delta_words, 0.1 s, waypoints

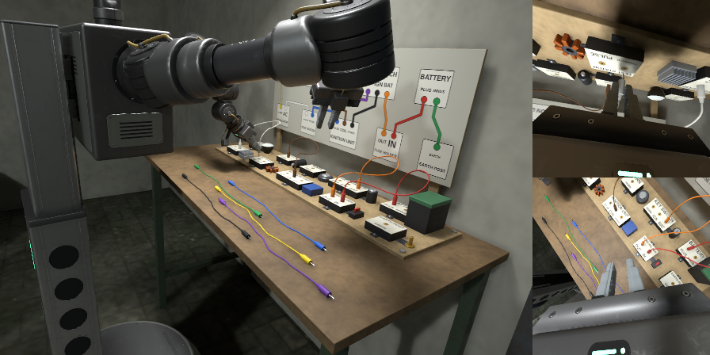R 159 141 851, -7 85 52, 99 0 13, 20. L -16 331 1311, 61 69 39, -54 -1 84, 11. Base. Camera 415, 2 33 94, 100 -6 0

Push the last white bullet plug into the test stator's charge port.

R away 1 L right 1 down 19 away 1 tipaway 0 close 11 B500500500
